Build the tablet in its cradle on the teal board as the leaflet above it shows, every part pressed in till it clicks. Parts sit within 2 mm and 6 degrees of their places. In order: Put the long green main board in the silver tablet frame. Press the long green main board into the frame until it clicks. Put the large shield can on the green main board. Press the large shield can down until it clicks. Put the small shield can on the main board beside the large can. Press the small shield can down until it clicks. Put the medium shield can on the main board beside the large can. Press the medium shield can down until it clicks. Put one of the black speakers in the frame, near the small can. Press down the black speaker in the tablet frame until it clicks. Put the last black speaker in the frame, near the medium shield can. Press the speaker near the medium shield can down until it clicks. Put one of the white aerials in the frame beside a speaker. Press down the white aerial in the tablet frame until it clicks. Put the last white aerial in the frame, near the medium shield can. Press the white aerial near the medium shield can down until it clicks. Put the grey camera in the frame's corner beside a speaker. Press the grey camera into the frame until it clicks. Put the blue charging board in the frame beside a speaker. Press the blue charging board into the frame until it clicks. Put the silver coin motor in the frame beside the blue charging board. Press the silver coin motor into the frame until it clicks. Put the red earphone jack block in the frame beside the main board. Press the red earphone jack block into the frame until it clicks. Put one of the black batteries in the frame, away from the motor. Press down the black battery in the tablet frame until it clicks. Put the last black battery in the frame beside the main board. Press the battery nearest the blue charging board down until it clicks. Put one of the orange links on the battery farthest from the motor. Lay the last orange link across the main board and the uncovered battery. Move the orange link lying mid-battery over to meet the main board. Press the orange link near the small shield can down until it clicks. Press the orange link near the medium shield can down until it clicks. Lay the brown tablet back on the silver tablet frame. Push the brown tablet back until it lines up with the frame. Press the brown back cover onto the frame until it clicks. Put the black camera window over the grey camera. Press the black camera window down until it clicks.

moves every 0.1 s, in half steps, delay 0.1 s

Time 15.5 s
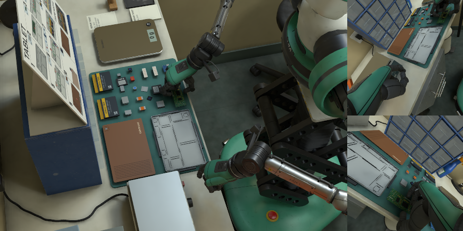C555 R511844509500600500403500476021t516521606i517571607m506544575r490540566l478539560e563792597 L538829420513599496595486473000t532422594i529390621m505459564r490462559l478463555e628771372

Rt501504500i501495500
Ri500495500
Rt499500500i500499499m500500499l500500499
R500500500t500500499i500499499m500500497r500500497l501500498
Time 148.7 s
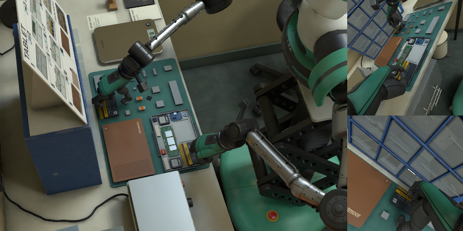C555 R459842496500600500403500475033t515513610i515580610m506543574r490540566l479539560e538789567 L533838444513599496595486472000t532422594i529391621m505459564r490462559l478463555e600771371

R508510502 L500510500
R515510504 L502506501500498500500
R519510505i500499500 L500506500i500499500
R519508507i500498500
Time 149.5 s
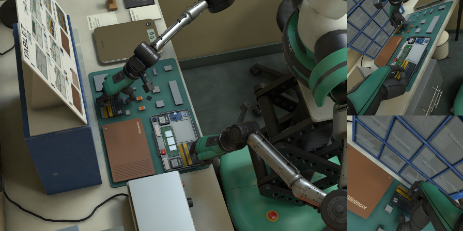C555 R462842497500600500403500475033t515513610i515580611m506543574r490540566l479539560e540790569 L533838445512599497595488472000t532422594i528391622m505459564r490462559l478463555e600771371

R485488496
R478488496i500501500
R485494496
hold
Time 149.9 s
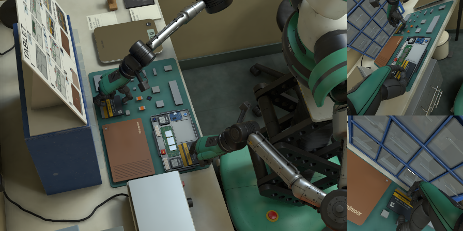C555 R459840496501600500403501475033t515513610i515580611m506543574r490540566l479539560e538789567 L533838445512599497595488472000t532422594i529391621m505459564r490462559l478463555e600771371

Li501498499
hold
R499500502 L500506500
R501508502 L502514501
R501514502 L502522501
R500516500 L502530499i501498500
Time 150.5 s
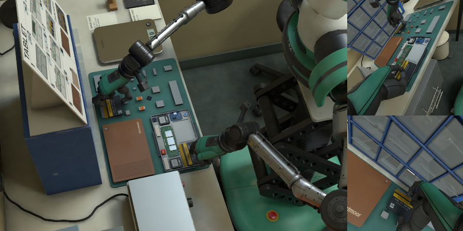C555 R460841496500600500403500475033t515513610i515580611m506543574r490540566l479539560e539790567 L533839445510599498596490472000t532422594i528391621m505459564r490462559l478463555e601771371

R498514499 L503536497
R498512499 L505536497
L503532497495500488500i502496499
L499514498
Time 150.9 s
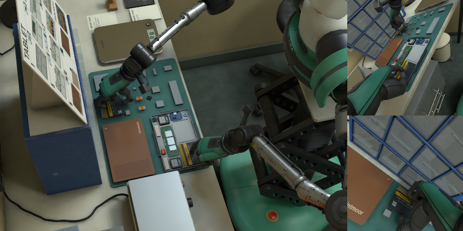C555 R460843496500600500403500475033t515513610i515580611m506543574r490540566l479539560e539790566 L534839445506600499596494472000t532422594i527390621m505459564r490462559l478463555e603771371

L496498499
L496496501i503498499
L498498501
hold
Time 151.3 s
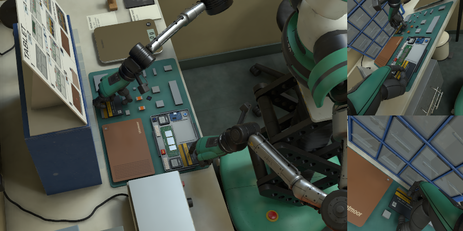C555 R459843496500600500403500475033t515513610i516579610m506543574r490540566l479539560e539790567 L533839445512599497595488472000t532422594i530388621m505459564r490462559l478463555e601771371

Ri499503501 Li501499500
R499502502
Rt501503497i501498497
R499506502t501505497i501496497 Li500501500
R500508500i501495498 Li499501500
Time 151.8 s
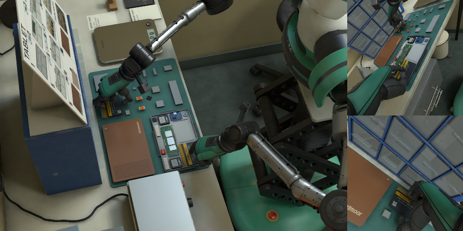C555 R459843496500600500403500475031t516515608i516579609m506543574r490540566l479539560e539790567 L533838445512599497595487473000t532422594i530388621m505459564r490462559l478463555e600771371

Rt500504499i500496500 Li499501500
Rt500502500i500498500
Rt500504499i500496499m500500498r500500498l500501498 Li499502500
Rm500500497r500500497l500500497 Li499503501
Rt501505499i501495499m500500497
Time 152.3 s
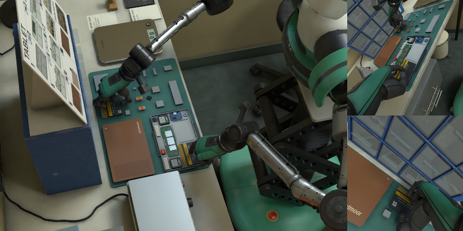C555 R459843496500600500403500475028t516517607i516577607m506543572r490540564l479539558e539790567 L533839445512599497595487472000t532422594i529388620m505459564r490462559l478463555e600772371

R500502500m500500497r500500497l500500498
R500498500 Li499504501
R500490500m500500497r500501498l500501498 Li499504502
R498476499
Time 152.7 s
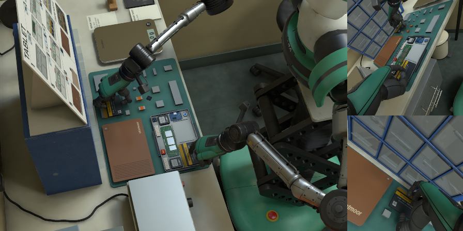C555 R459843496501600500403501475028t517517607i516577608m506543569r490541561l479540556e539790567 L533838445512599497595487472000t532422594i529389620m505459564r490462559l478463555e600772371

R498466499m500501498r500501498l500501498 Li499504502
R500476500t500506498i501494498m500501498r500501498l500501498e492488506
hold
Rt500507498i501492498m500500497r499501497l500501498
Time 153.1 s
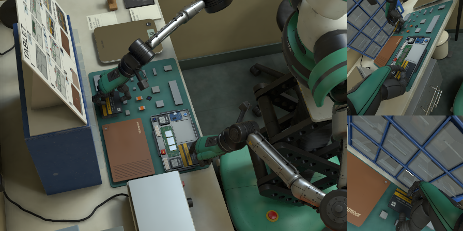C555 R459838496501600500403500475028t517518607i517577608m506544566r490542559l478541554e538788568 L533838445512599497595487472000t532422594i529389621m505459564r490462559l478463555e600772371

Li500504501
R507498496 L501498498i500505501
R535492485 L501486498
R567488475 L501472490499500496500
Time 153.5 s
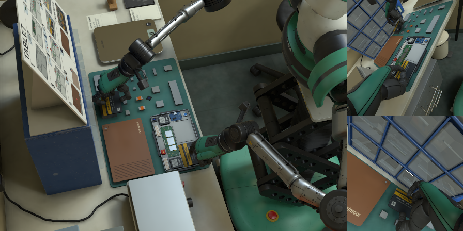C555 R461838496501600500403501475028t517518607i516577608m506544564r490542557l478542552e539789569 L533838445513599497595487472000t532422594i529392622m505459564r490462559l478463555e600771371

R588490466t499506499m500501499r500501499l500500499 L503458457495504488500i500498500
R597496464 L506452425493506479500i500497499
R602500462 L507462415492508475500i500497499
R602502462500500500500e518520501 L505474429494506478500
